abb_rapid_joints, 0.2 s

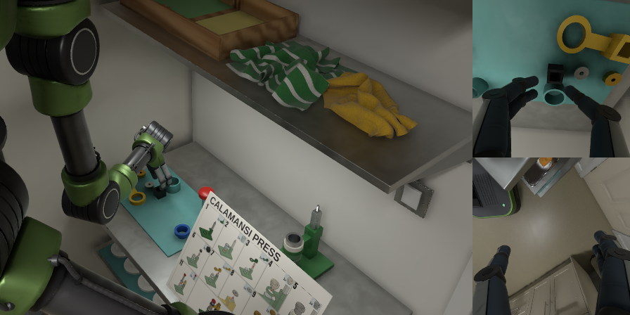R joints 0 39 36 0 -115 0, 600 -219 114, 0 0 -100, 100 0 0, 126, tips 0 -75 146, 12 74 147, -12 74 147. L joints 69 -1 89 -31 -60 -111, 207 646 79, 15 10 -98, -57 82 -1, 41, tips 0 30 145, 12 -28 146, -12 -28 146. Torso joints 835. Base. Camera 330 -596 1088, 8 80 -59, 100 -7 4
T_ROB_R: MoveAbsJ [-0.1,39.4,36.0,0.0,-115.4,0.1], vmax, fine, tool0;
T_ROB_R: g_MoveTo 126.1;
T_ROB_R: Set_thumb [0.0,-74.8,145.6];
T_ROB_R: Set_index [11.5,73.6,146.7];
T_ROB_R: Set_middle [-11.5,73.6,146.7];
T_ROB_L: MoveAbsJ [69.1,-1.4,89.3,-31.4,-60.0,-111.3], vmax, fine, tool0;
T_ROB_L: g_MoveTo 40.7;
T_ROB_L: Set_thumb [0.0,29.7,145.2];
T_ROB_L: Set_index [11.5,-27.8,146.3];
T_ROB_L: Set_middle [-11.5,-28.4,146.3];
Set_torso [834.5];
Set_base [0.0,0.0,0.0];

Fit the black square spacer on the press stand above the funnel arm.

T_ROB_L: MoveAbsJ [69.8,-1.3,87.8,-31.8,-58.4,-111.1], vmax, fine, tool0;
T_ROB_L: g_MoveTo 41.1;
T_ROB_L: Set_thumb [0.0,29.9,145.3];
T_ROB_L: Set_index [11.5,-28.0,146.5];
T_ROB_L: Set_middle [-11.5,-28.6,146.2];
